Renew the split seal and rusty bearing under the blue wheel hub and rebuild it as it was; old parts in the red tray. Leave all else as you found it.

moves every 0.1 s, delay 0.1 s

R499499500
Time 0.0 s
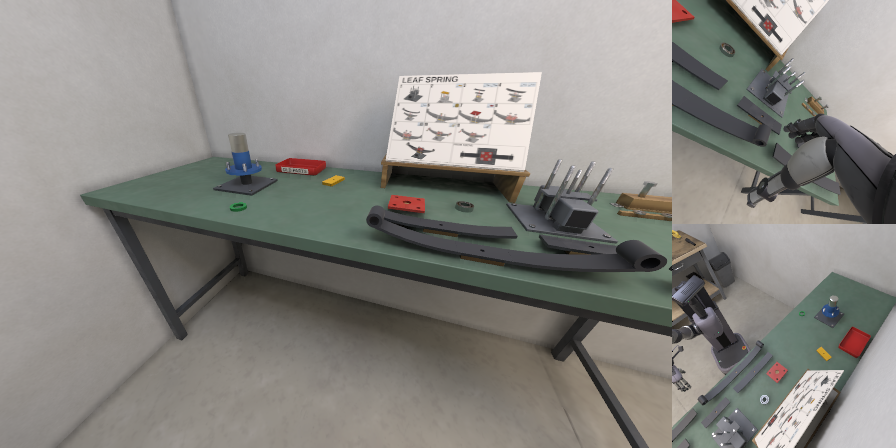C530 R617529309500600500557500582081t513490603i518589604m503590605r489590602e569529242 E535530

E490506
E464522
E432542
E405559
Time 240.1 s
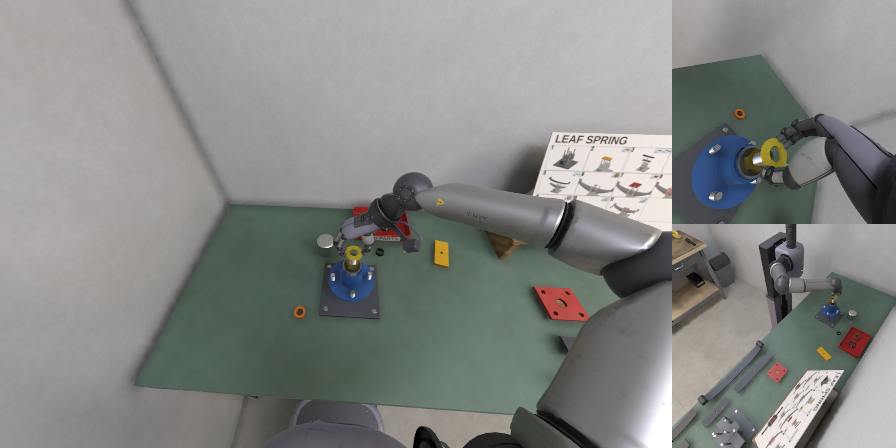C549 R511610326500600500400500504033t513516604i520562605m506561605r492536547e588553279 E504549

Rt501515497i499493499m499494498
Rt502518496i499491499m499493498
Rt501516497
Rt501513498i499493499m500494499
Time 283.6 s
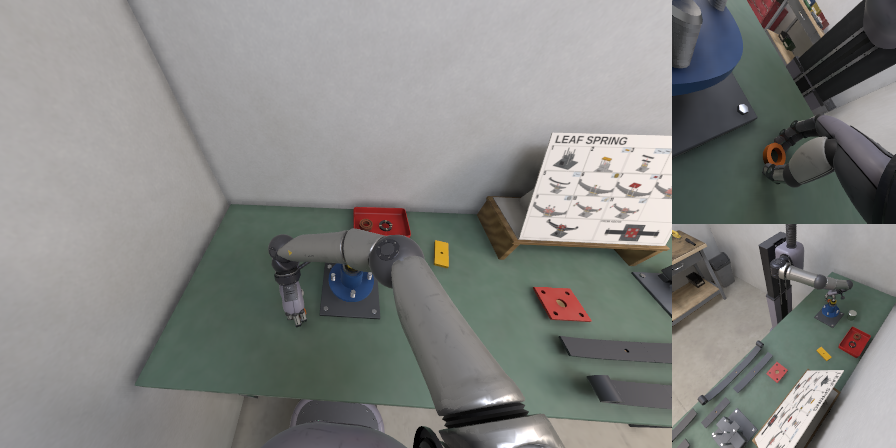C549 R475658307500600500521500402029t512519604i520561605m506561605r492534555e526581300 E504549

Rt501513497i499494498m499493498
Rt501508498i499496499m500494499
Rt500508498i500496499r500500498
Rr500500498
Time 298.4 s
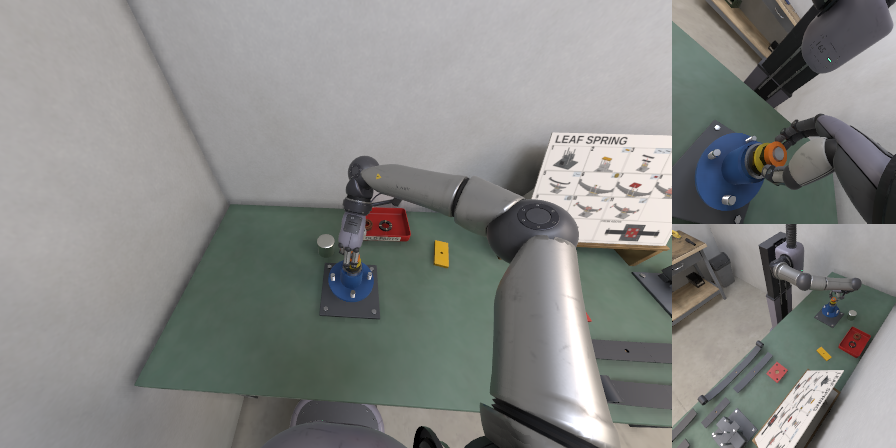C549 R511615325500600500470500405034t512516604i520563605m506562606r492535548e564557296 E504549

Rr500499505
Rr500500504
R499495499500502500500
R499487499500506500500
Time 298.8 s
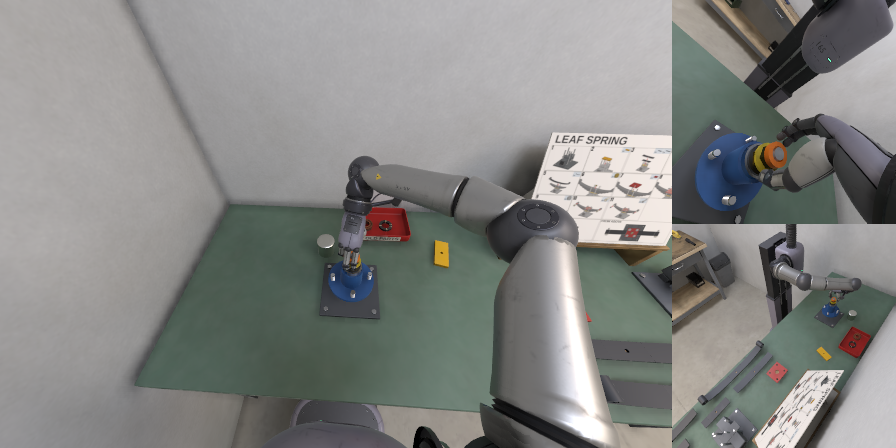C549 R511615325500600500470500405044t512511604i520567605m506568606r492534554e564557296 E504549

R499476499500511500500
R499468499500515500500
R494472507500522500500t500492500i500509500m500508500
R486487523500529500500t500487500i500513500m500512500
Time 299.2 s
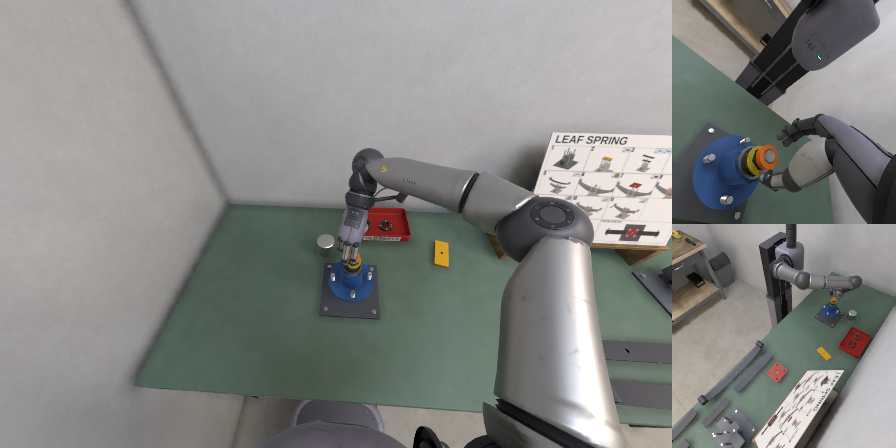C549 R511608325500600500458500409045t512511604i520568605m506569606r492534555e566553294 E504549

R476506542500535500500e483515511
R469522556500539500500e474531517
R466535562500542500500e468538518
R466543562500544500500e464540516
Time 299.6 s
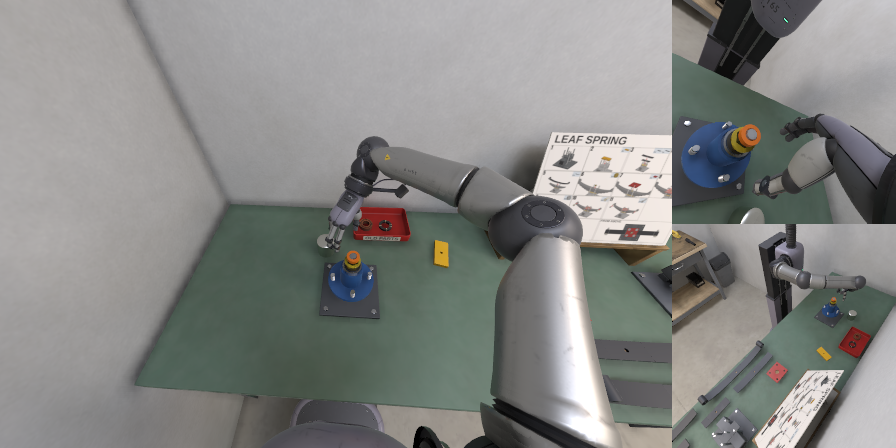C549 R503609339500600500426500433069t512498604i520580605m506580606r492534555e559560299 E504549

R469551555501546500500e469535512
R474560547501547500500
R481560534501542500500
R488552520501533500500
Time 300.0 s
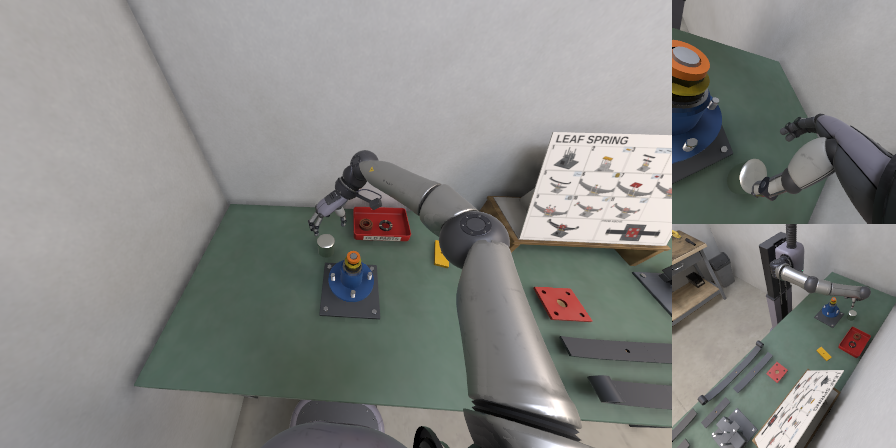C549 R493626357500600499402500479070t512498604i520580605m506580606r492534555e550571302 E504549

R494536509501522500500
R497520502
R499508500
hold
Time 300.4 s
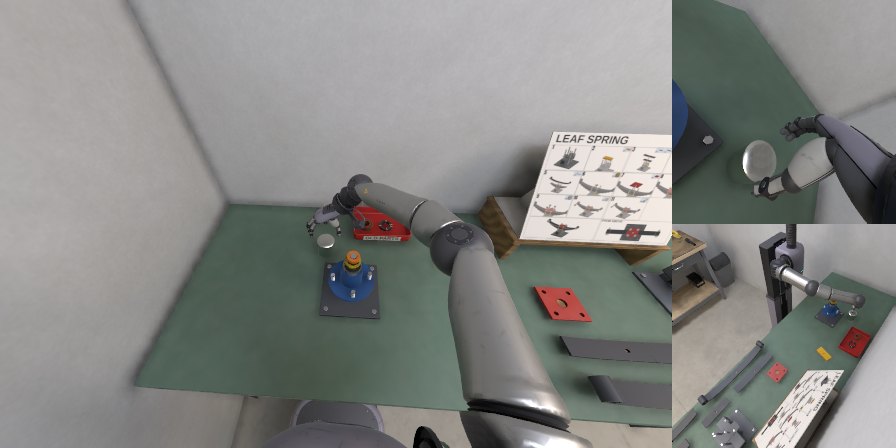C549 R491638361500600499400500504070t512498604i520580605m506580606r492534555e550575302 E504549

hold
hold
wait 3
R500505499
R501511498501500499500
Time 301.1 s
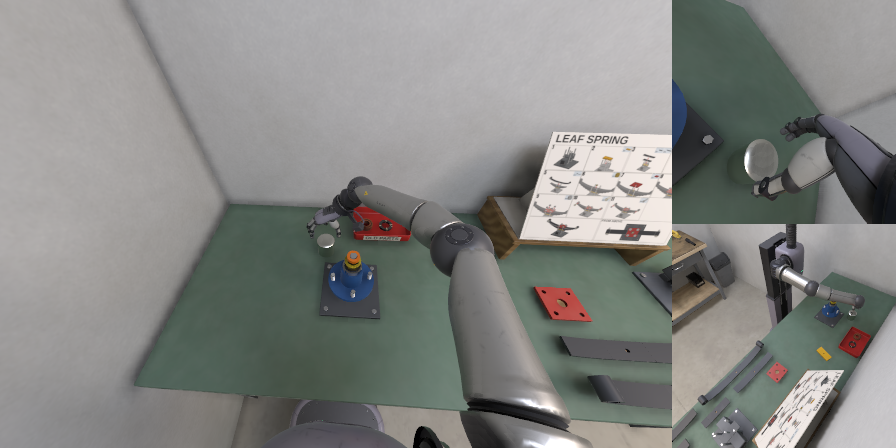C549 R491639361500600500400500504070t512498604i520580605m506580606r492534555e551575302 E504549

R500518498
R500521498
R499522499
R499520499t500505500i500496500m500496500
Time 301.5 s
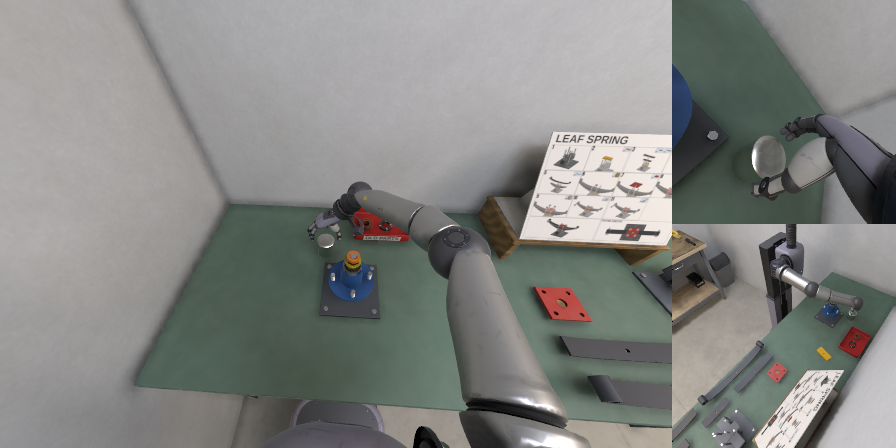C549 R492645361500600500400500504070t512498604i520580605m506580606r492534555e550579301 E504549

R499513499t500506500i500495500
Ri500495500m500496500
Rt500505500i500495500m500495500
Rt500505500i500495500m500495500
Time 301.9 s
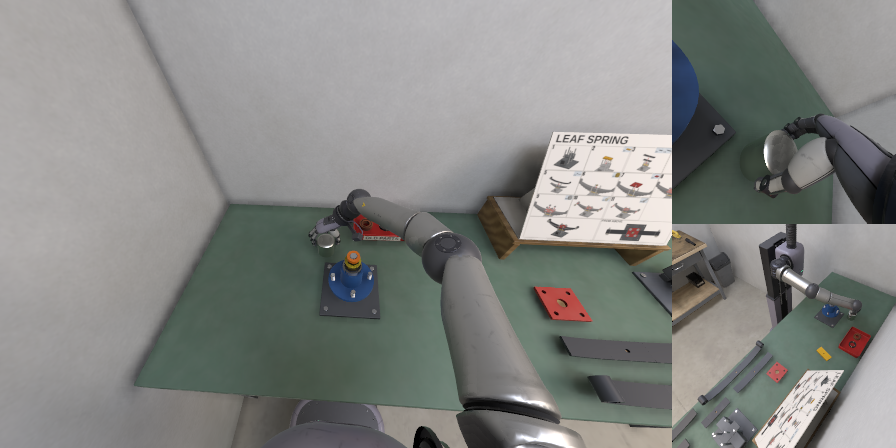C549 R492649361500600501400500504060t512503604i520575605m506576606r492534555e549581301 E504549

Rt500505500i500495500m500495500
Rt500501500i500495500m500495500
Rt500503500i500499500m500498499
Rt501512500i499495500m500496499r500500499
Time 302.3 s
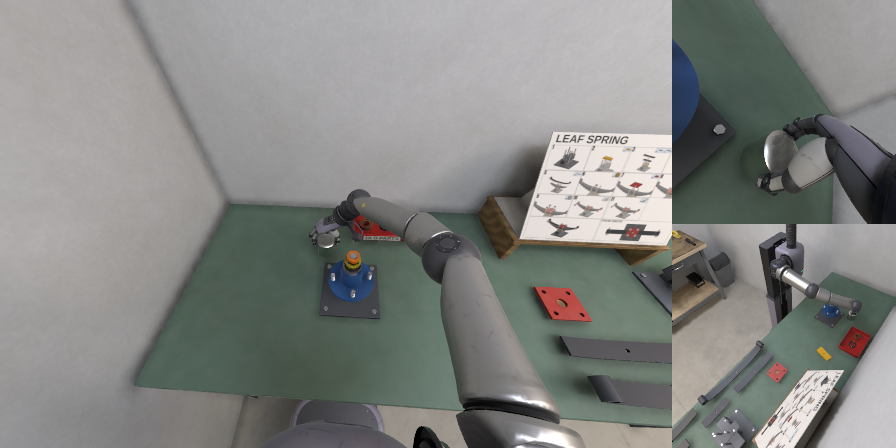C549 R492649361500600501400500504054t512505604i520571605m506572606r492534555e549581301 E504549

Rt501521498i499493499m500493498r500500497
Rt501523498i499490500m500491499
Rt501522497i499489499m500489498
Ri499488499r500500498
Rr500500498
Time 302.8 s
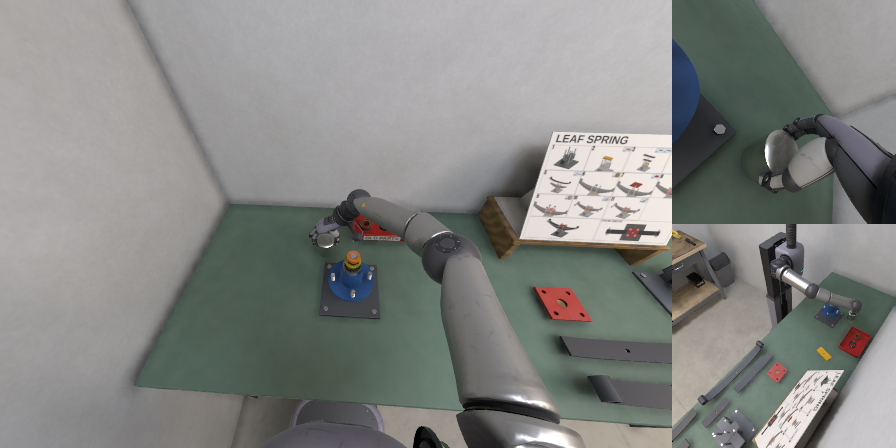C549 R492649361500600501400500504051t512508605i520571605m506572605r492534552e549581301 E504549

Rr500500498
hold
Rr500500498
hold
hold
Rt502521497r500501499
hold
R500499499
Rr499501499
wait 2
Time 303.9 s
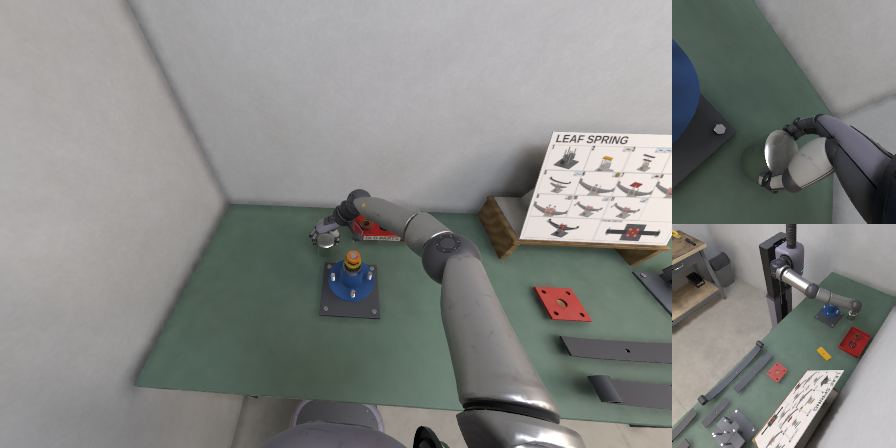C549 R492649361500600501400500504051t512508605i520571605m506572605r491536547e549581301 E504549

R500491499
R500481499
R499460499
R499441498500500500500
R499425497
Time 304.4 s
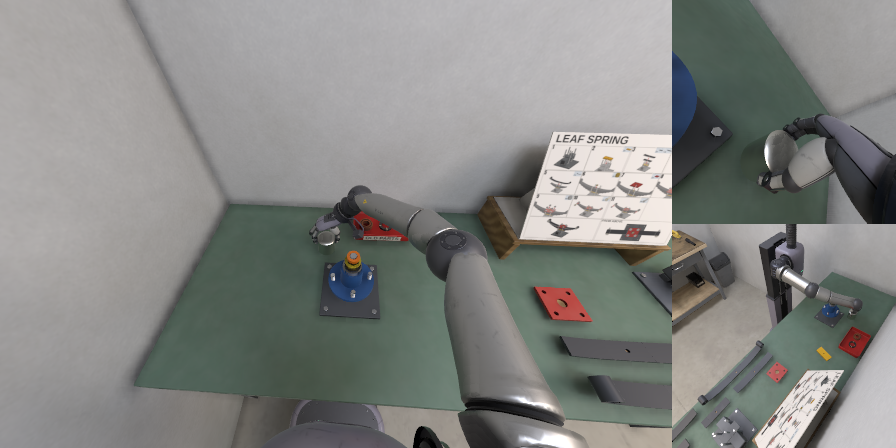C549 R492641361500600500400500504051t512508605i520571605m506572605r491536547e551574301 E504549

R501417494
R506416484
R513421471
R523436453
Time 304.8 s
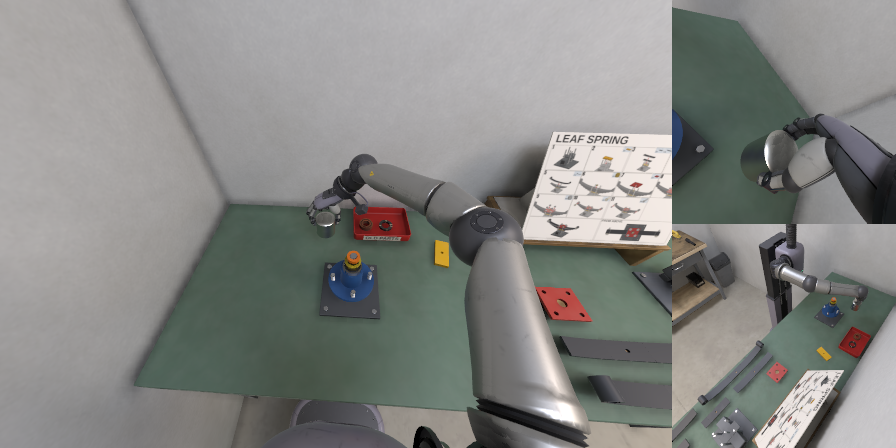C549 R492618359500600501400500504051t512508605i520571605m506572605r491536547e556563300 E504549

R531452439
R536468428
R537481426
R529495438499500500500
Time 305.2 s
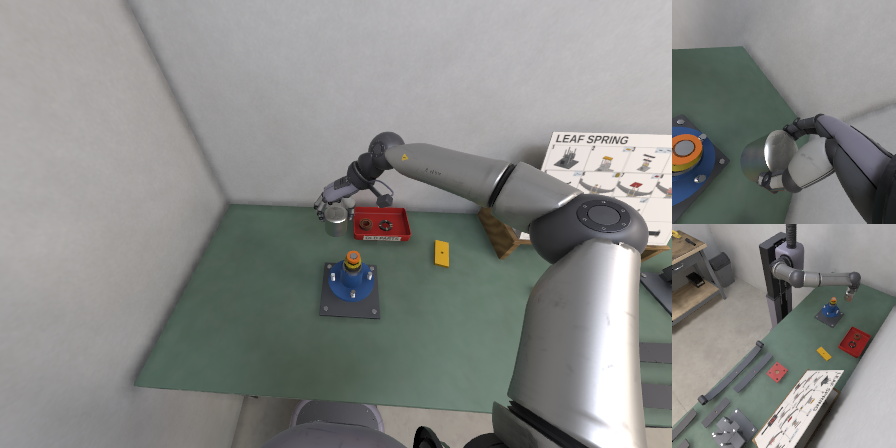C549 R503599339500600501400500504051t512508605i520571605m506572605r491536547e579547284 E504549

R520506456
R510510476
hold
hold
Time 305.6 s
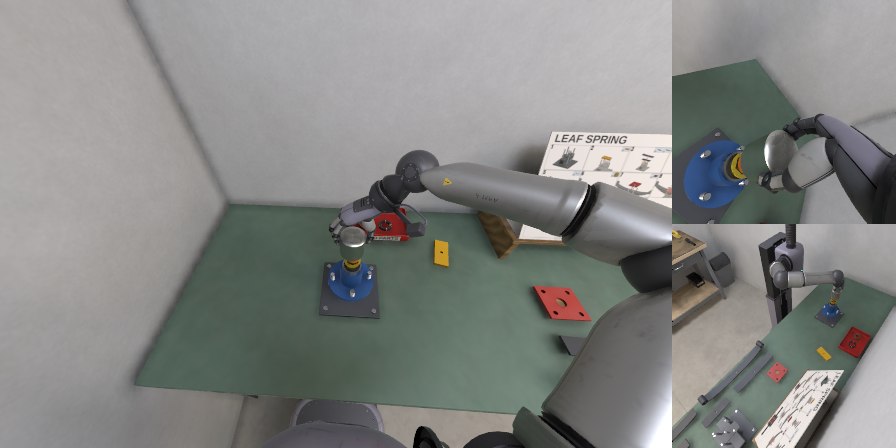C549 R510600326500600501400500505051t512508605i520571605m506571605r491536547e587547278 E504549

hold
hold
hold
hold
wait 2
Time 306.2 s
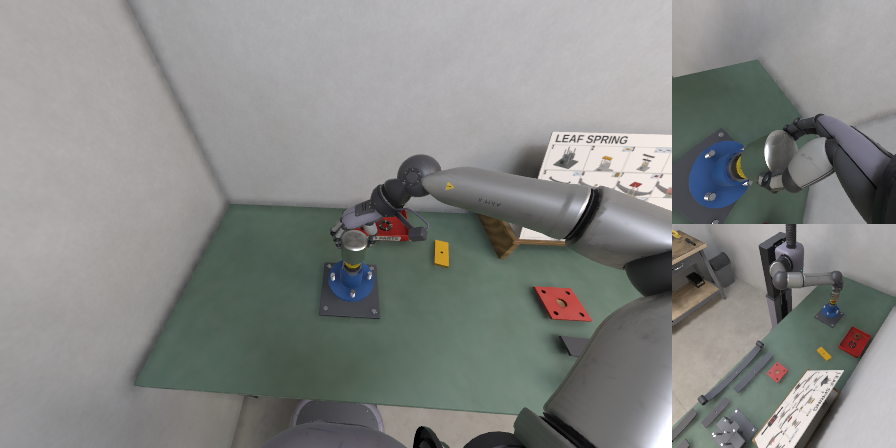C549 R510601325500600500400500504051t512508605i520571605m506571605r491536547e588547277 E504549

R498500500
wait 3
R500500500
R501503501
R501512501
R500522500
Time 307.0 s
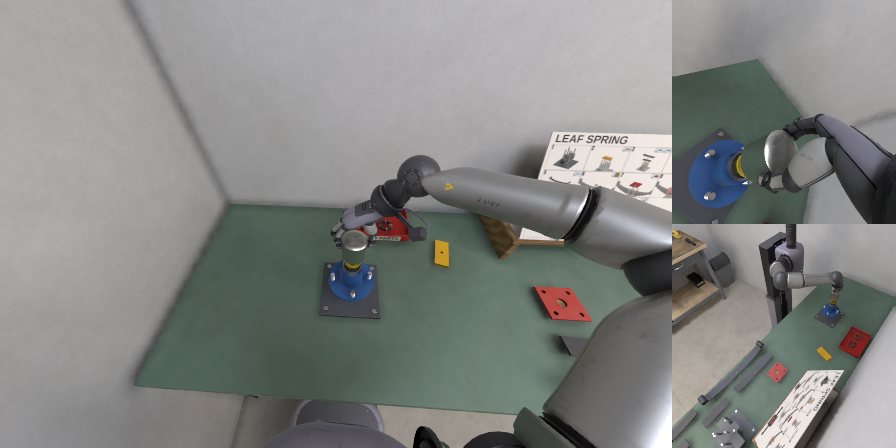C549 R511602325500600500400500504051t512508605i520571605m506571605r491536547e588547277 E504549

R499526499
R498524499
R499520499
R499515499
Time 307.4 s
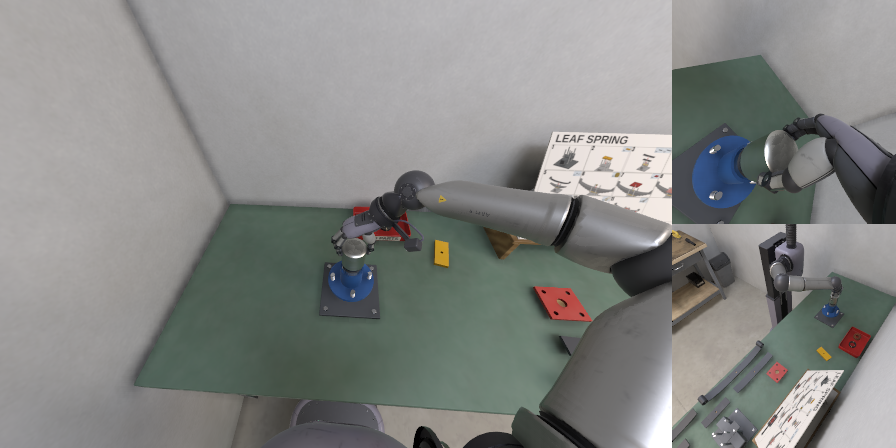C549 R511610325500600500400500504051t512508605i520571605m506571605r491536547e588550279 E504549

R499510499
hold
hold
hold
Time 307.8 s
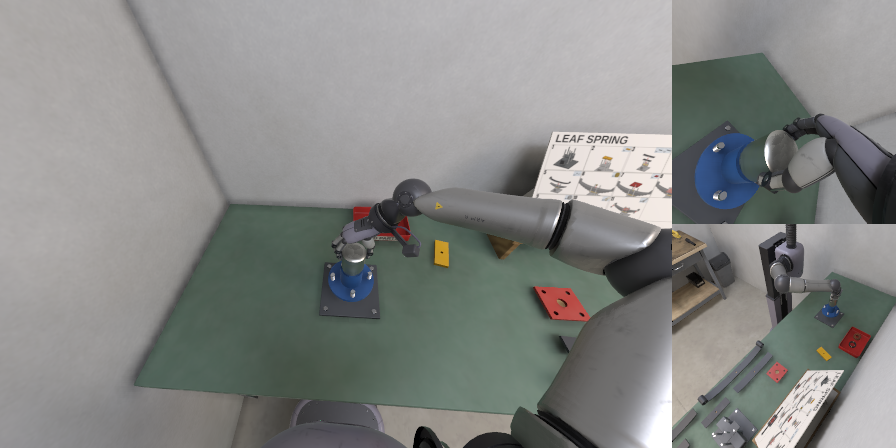C549 R511613325500600500400500504051t512508605i520571605m506571605r491536547e588551279 E504549

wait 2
R498501499
R498505499
R498509499
hold
R499504500
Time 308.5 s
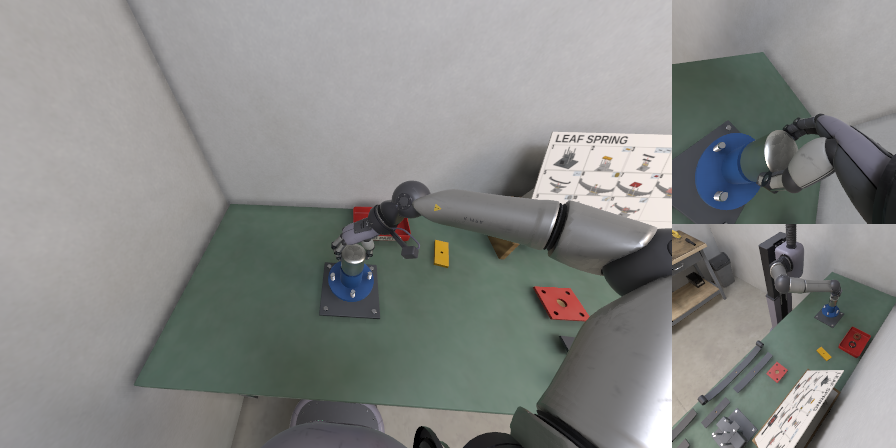C549 R511615325500600500400500504051t512508605i520571605m506571605r491536547e587552280 E504549

hold
R499500499
hold
hold
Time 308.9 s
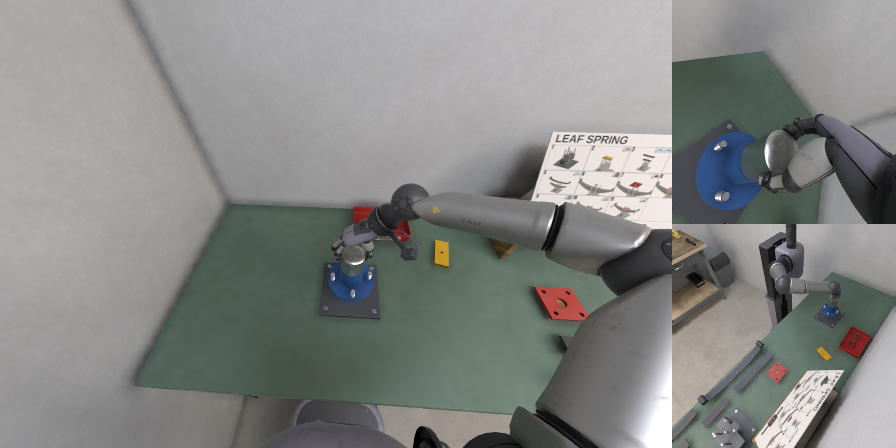C549 R511616325500600500400500504051t512508605i520571605m506571605r491536547e587552280 E504549

hold
Rt503534492i498482498m499483497
Rt505549481i498473495m499475493
Rt505551479i498472494m499474493
Rt506552477i497471493m499472491
R499502500
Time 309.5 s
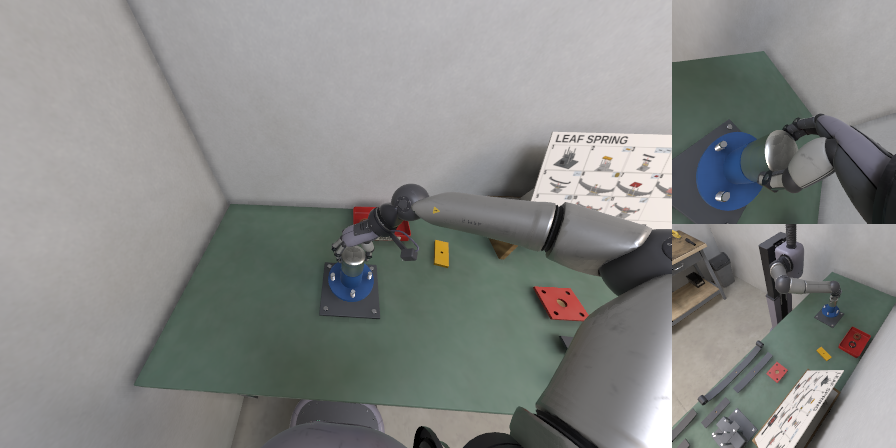C549 R511616325500600500400500504049t512509605i521571605m505571605r491536547e587552280 E504549

R499505500
R499508500
R499510500
R499513500
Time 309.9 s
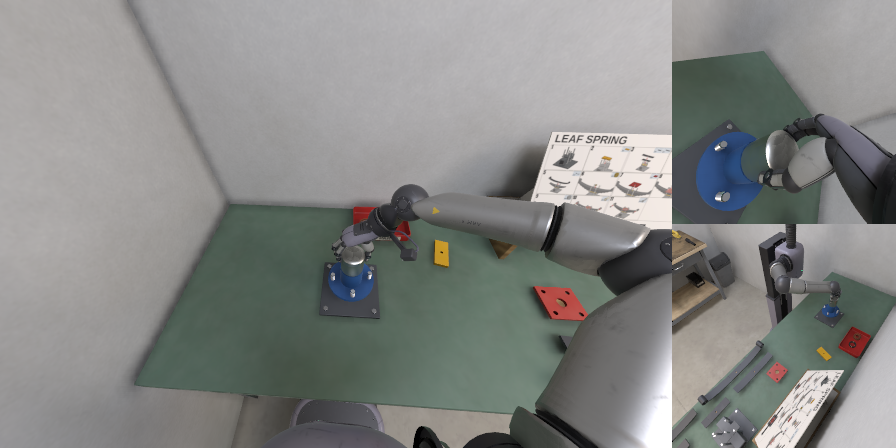C549 R511616326500600501400500504049t513509605i519571605m503571605r491536547e587553281 E504549

R499514500
R499514501
hold
hold
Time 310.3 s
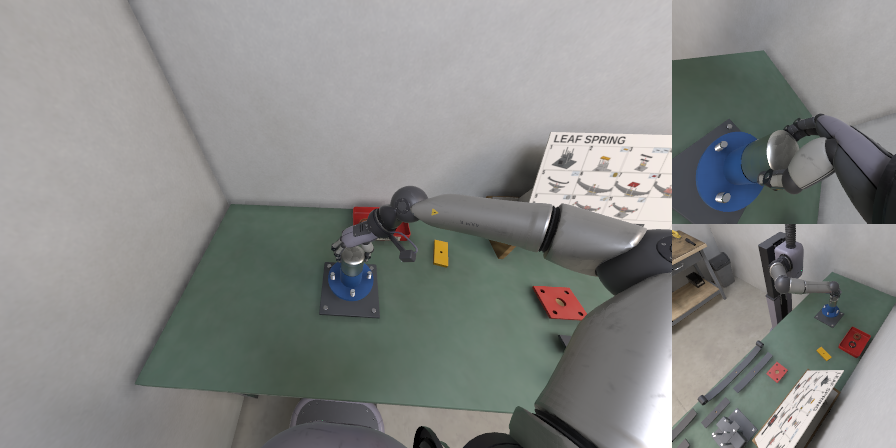C549 R510617326500600501400500504049t513508604i519570605m503570605r491536547e587553282 E504549

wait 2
R500506501
R499501500
R499498500
R499497500
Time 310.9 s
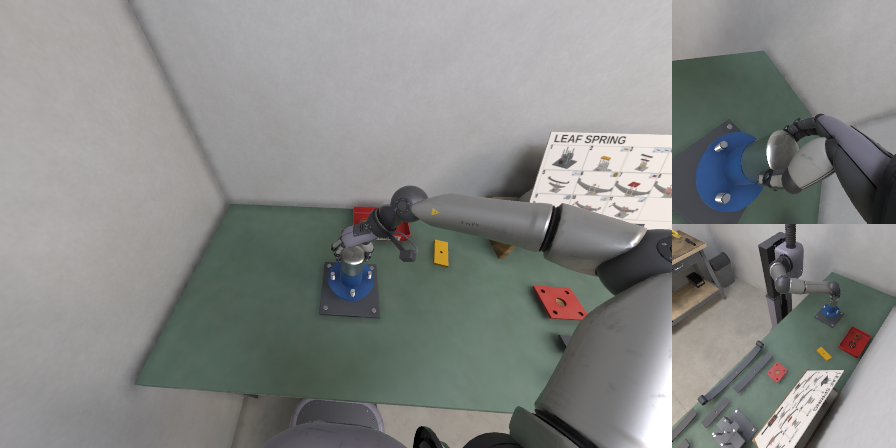C549 R511617326500600501400500504049t513508604i519570605m503570605r491536547e587553281 E504549

R499497500
R499497500
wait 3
R499499500
R499501500t503543486i499478496m501479494
Rt500515499i500492500m501493499
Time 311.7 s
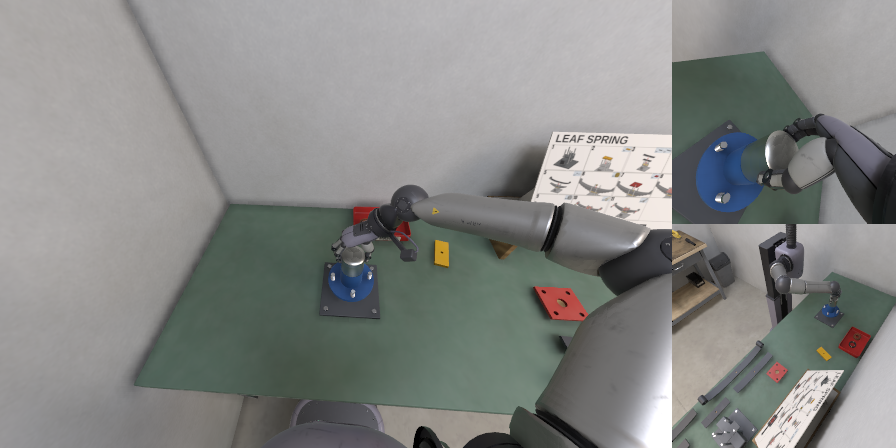C549 R511616325500600500400500504049t514508605i519570605m503570605r491536547e587552280 E504549

Rt500499500i500501500m500501500
Rt500498500i499502500m499502500
Rt500498499i499503500m499503500
Rt500497499i500504500m499504500
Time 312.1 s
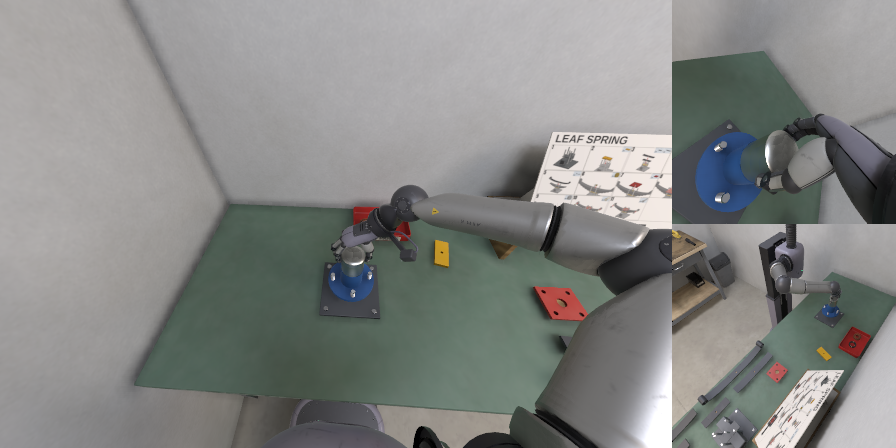C549 R511617325500600500400500504055t514505604i519573605m503573605r491536547e587552280 E504549

Rt500488499i500512500m501512500r500499504
R499500499t499488500i501512500m501514500r500498505
Rt499492500i501508500m502508500r501498506
Rt499499501i501500500m501501500r500499505
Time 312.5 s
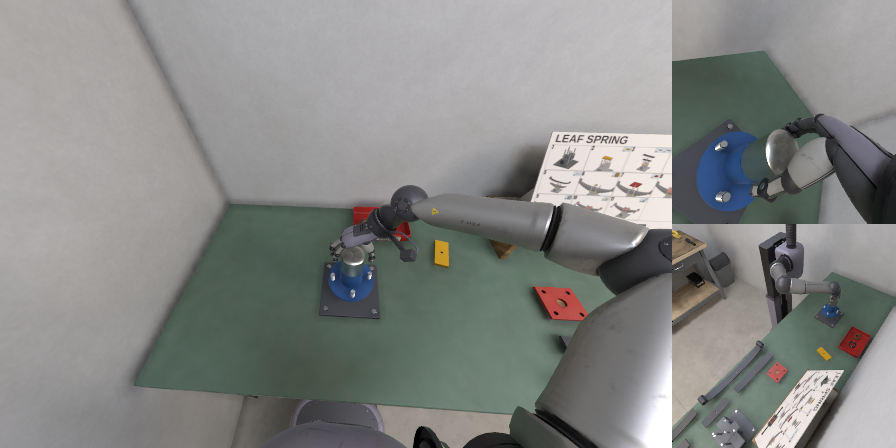C549 R511617325500600500400500504079t513494604i520585605m504585605r491534552e587552280 E504549

Ri500497500m501497500r500500503
Rt500502500
Rt500502500r500500501
hold
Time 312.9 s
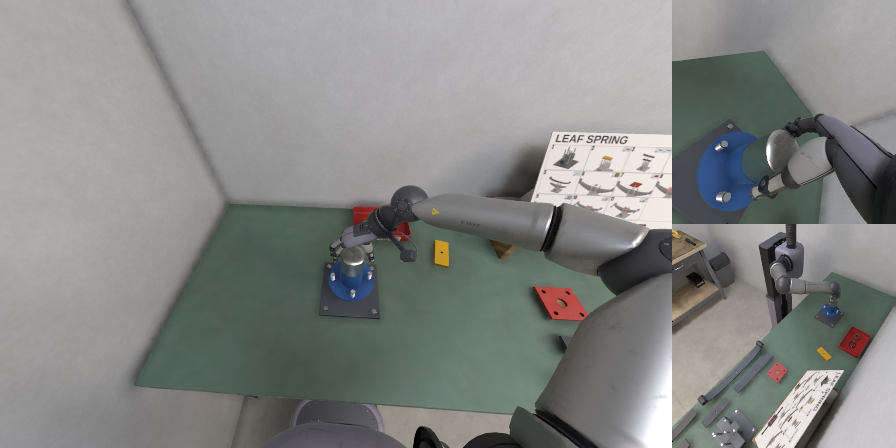C549 R511617325500600500400500504074t513496605i520582605m505583605r491534555e587552280 E504549

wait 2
R499490500
R499479498
R503464491
R508454481
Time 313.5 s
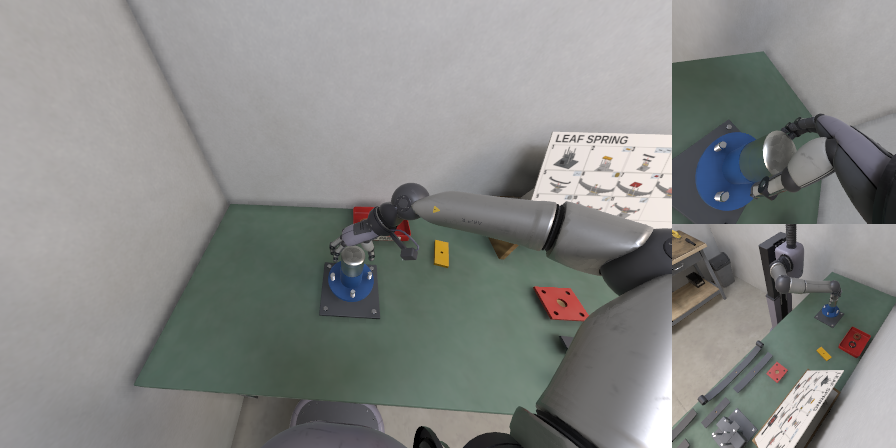C549 R511613325500600500400500504074t512496605i520582605m505583605r491533555e588550278 E504549

R517451466
R524453453
R528457445
R528460445
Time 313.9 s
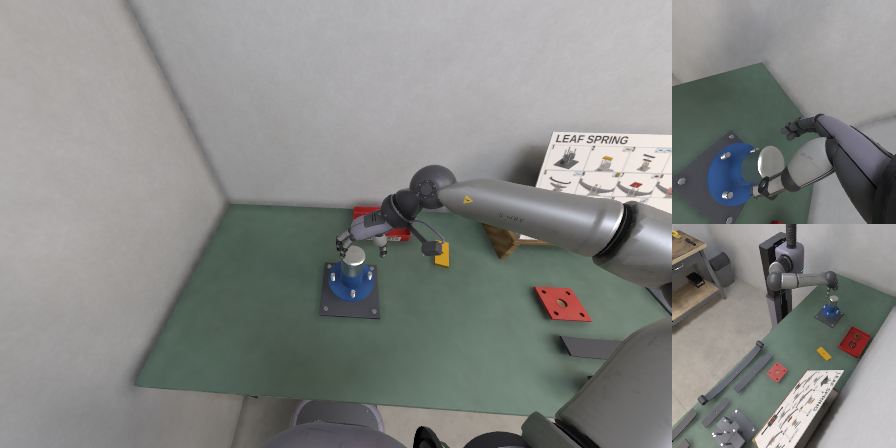C549 R517597314500600501400500504074t512496605i520582605m505583605r491533555e597547264 E504549

R523468454
R516476466
R508487481
R503494492
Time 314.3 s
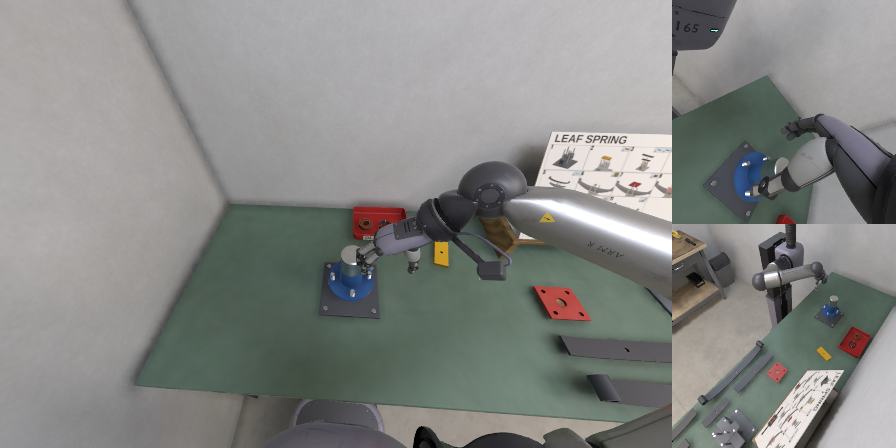C549 R525587300500600501400500504074t512496605i520582605m505583605r491533555e603550253 E504549

hold
hold
hold
hold
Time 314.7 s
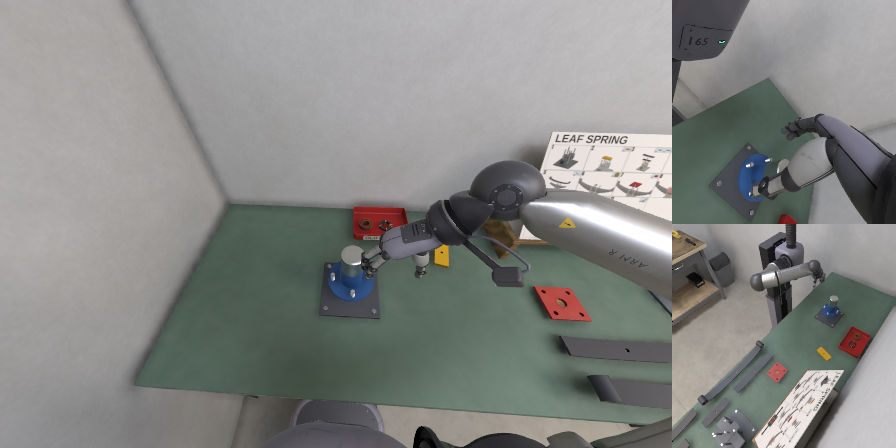C549 R525586298500600500400500504074t512496605i520582605m505583605r491533555e604550252 E504549

hold
hold
hold
hold
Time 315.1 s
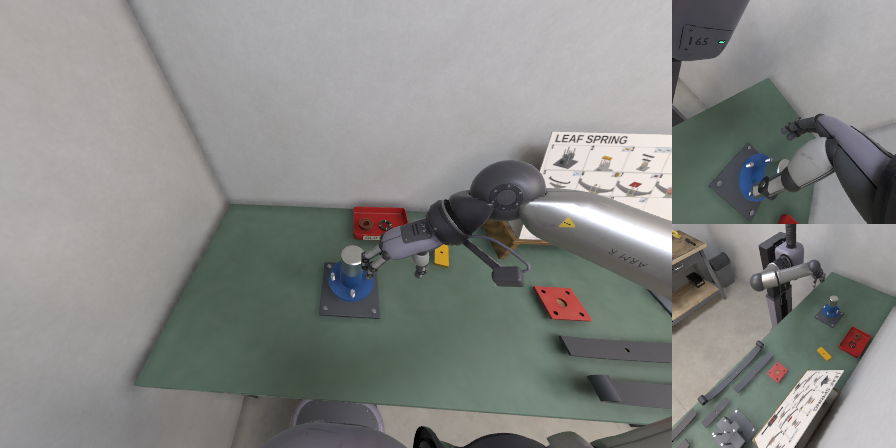C549 R525586298500600500400500504074t512496605i520582605m505583605r491533555e604550252 E504549

hold
hold
hold
hold
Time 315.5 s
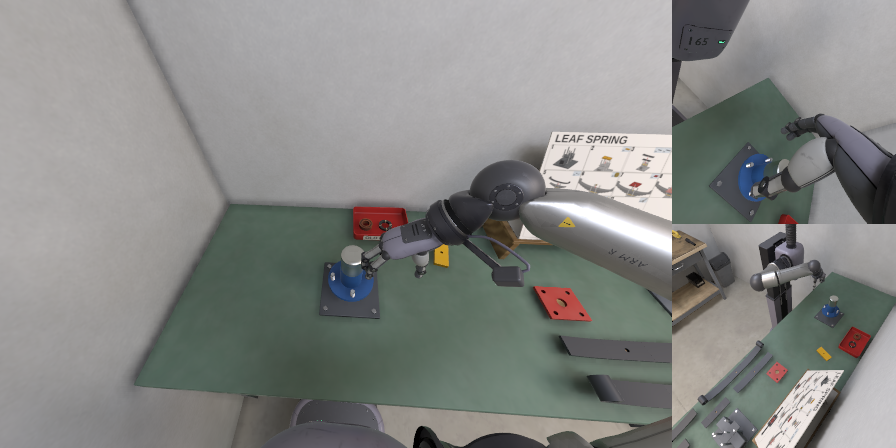C549 R525586298500600500400500504074t512496605i520582605m505583605r491533555e604550252 E504549

done
